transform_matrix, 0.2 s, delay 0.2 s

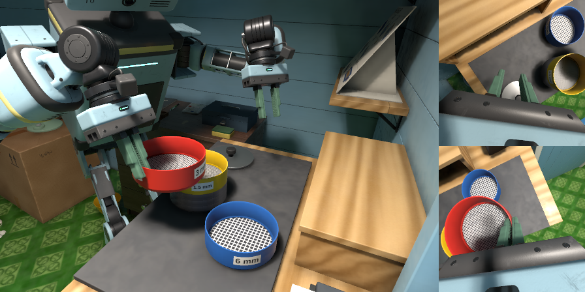R 624 -214 178, 44 10 -89, 24 -97 1, 4. L 588 167 187, 39 -13 -91, -33 -94 0, 32. Camera 1018 -389 437, -67 59 -45, 66 75 3
right matrix: 0.862 0.242 0.445 0.624 0.220 -0.970 0.102 -0.214 0.456 0.010 -0.890 0.178; gripper: 0.004
left matrix: 0.858 -0.329 0.394 0.588 -0.300 -0.944 -0.135 0.167 0.416 -0.003 -0.909 0.187; gripper: 0.032

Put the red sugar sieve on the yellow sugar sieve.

right matrix: 0.860 0.267 0.436 0.590 0.241 -0.964 0.114 -0.131 0.451 0.008 -0.893 0.165; gripper: 0.000
left matrix: 0.858 -0.329 0.394 0.588 -0.300 -0.944 -0.135 0.167 0.416 -0.002 -0.909 0.186
